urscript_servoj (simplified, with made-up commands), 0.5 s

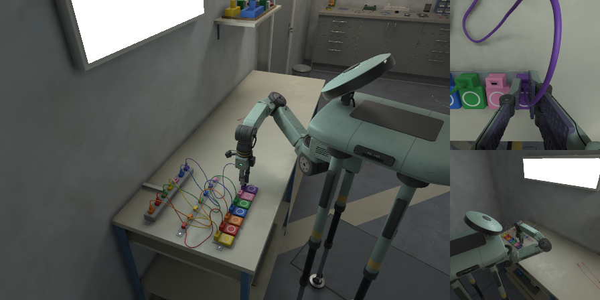R joints 30 109 -68 133 -62 92 91, 456 214 915, 1 0 -100, 29 -96 0, 10. Torso joints 584. Base. Camera -147 1064 1810, 52 -63 -57, -77 -64 -1
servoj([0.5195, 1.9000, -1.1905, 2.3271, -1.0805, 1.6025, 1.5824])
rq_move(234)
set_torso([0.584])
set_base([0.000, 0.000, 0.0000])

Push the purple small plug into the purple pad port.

servoj([0.5182, 1.9004, -1.1936, 2.3253, -1.0757, 1.6042, 1.5807])
rq_move(206)
